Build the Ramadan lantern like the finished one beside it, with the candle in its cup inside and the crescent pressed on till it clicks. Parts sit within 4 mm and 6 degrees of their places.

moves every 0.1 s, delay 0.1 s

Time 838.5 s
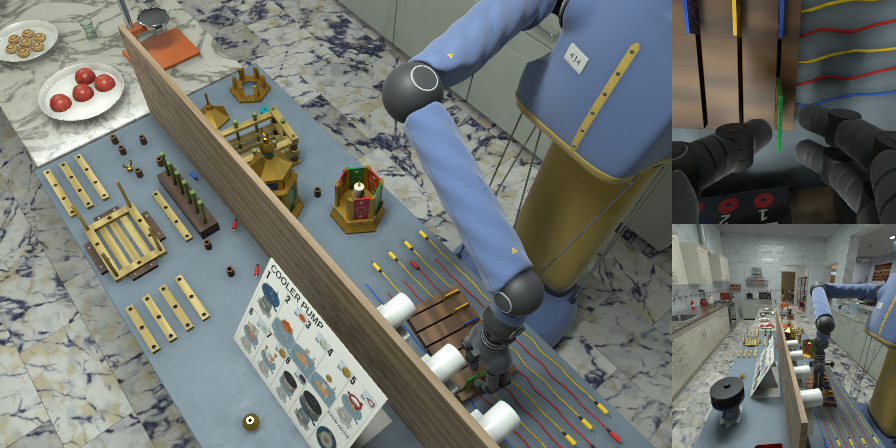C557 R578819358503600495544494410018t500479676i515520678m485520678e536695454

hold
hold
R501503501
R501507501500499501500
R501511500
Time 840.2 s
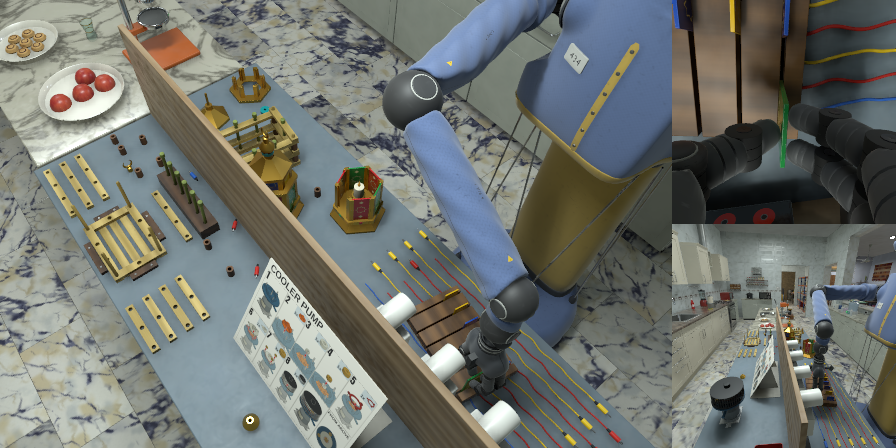C557 R578826358502600495544495411003t500486676i515512678m485512678e537699454

Rt500502499i500498499m500499499
Rt500506497i500496498m500496498
Rt500510495i500492496m500493496
Rt500511494i500491496m500492496
Rt500511495i500491496m500491496
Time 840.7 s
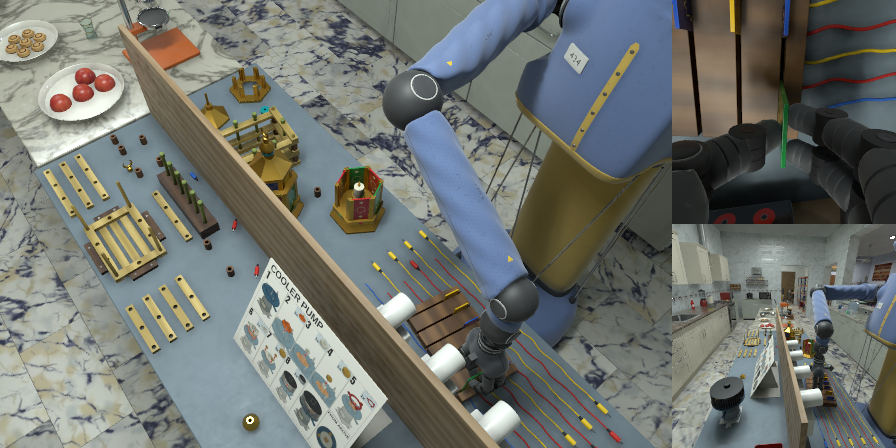C557 R578826358502600495544495411000t500489676i515510678m485510678e537699454

hold
R501495501m500492497
R501492501
R501487500
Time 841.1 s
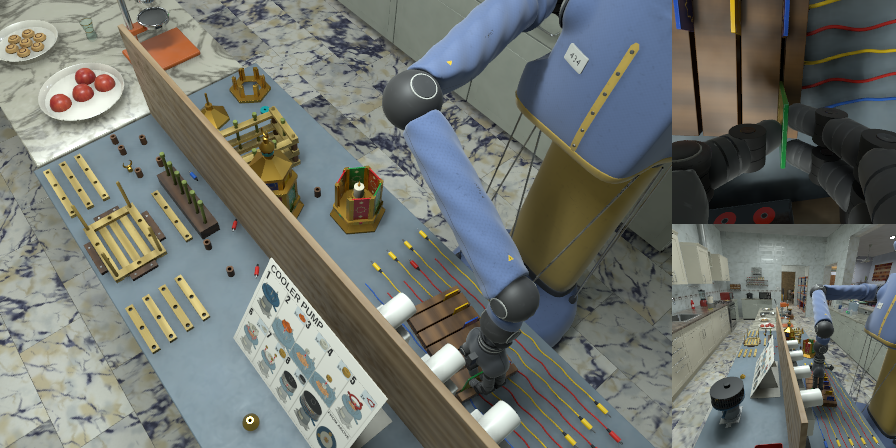C557 R578825358502600495544495411000t500489676i515510678m485510677e537698454

R501483501e498489500
R501484501e499490501
R501488500e500493500
hold
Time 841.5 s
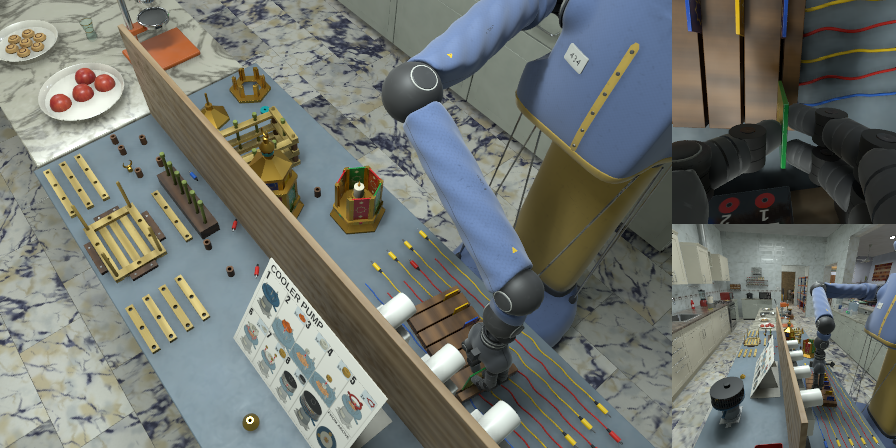C557 R579819358502600495545495411000t500489676i515510678m485510677e537694454

hold
hold
hold
R500489501
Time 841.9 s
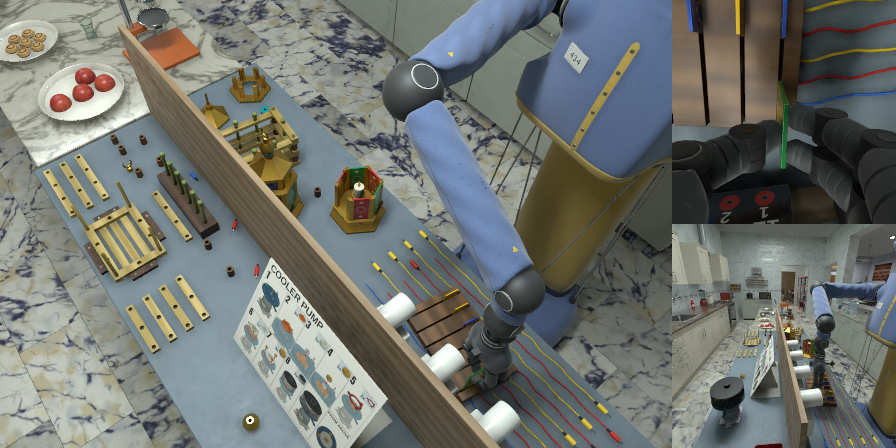C557 R579819358502600495544495411000t500489676i515510678m485510677e537694454

R500479502
R497465507
R492455514500499500500
R485452525500495499500e479467526
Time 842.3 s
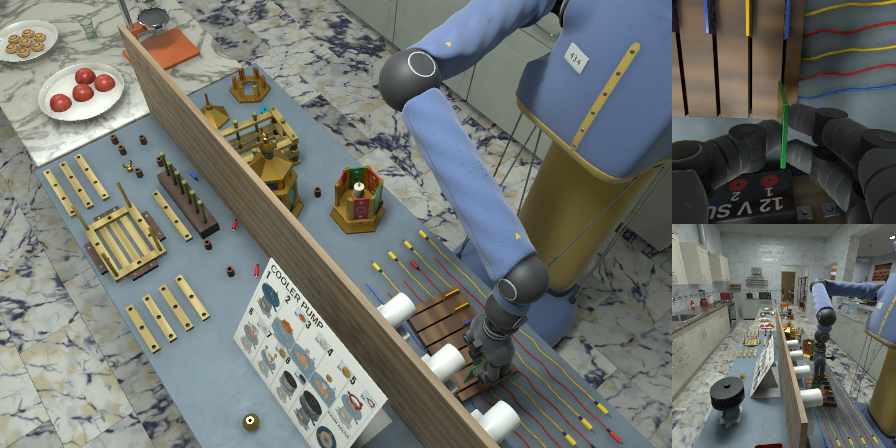C557 R577805361502600495545495411000t500489676i515510678m485510677e533685459

R478456536500491499500e474464535
R472468546501486500500
R468480553501482500500
R467489555501479499500
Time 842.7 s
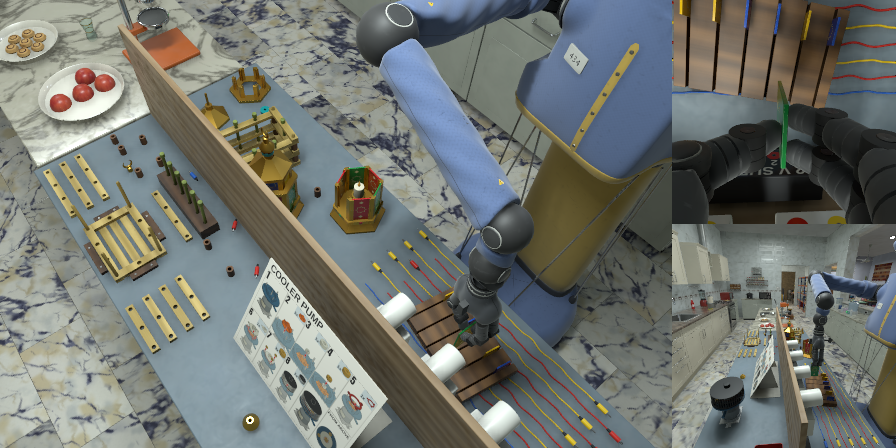C557 R568792376503600495559494419000t500489676i515510678m485510677e524674471

R466492556501477499500e470484551
R467493556501475500500e474482551
R467492556501474500500e477483552
R467493555501474500500e480485552
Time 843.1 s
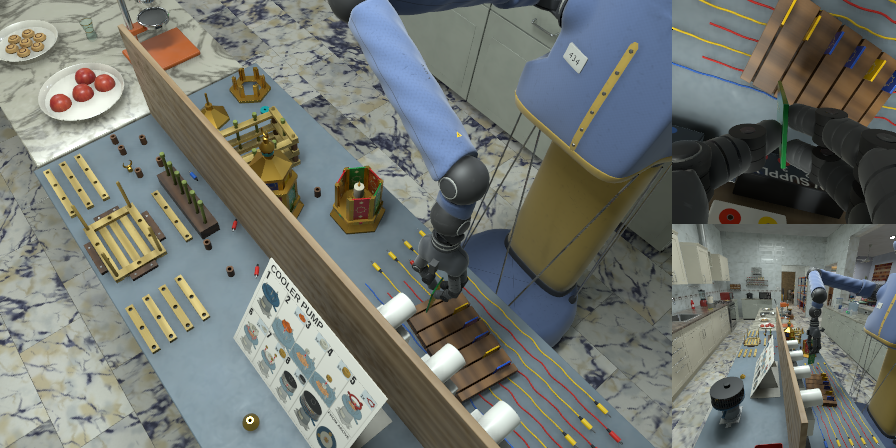C557 R553789401505600496583494444000t500489676i515510678m485510677e511666494

R466492555501473500500e483484552
R467492555501472499500e485485553
R467492555501472500500e488485553
R467493555501473500500e491486552
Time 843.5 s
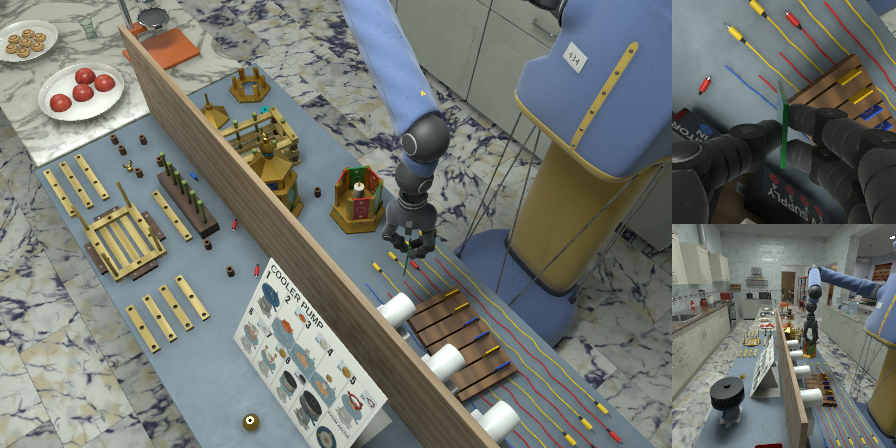C557 R537785428506600499599494487000t500489676i515510678m485510677e503657525

R467492554501474500500e494487550
R467492554501475500500e496488550
R468492554501475500500e497489552
R467492554501477501500e499491553
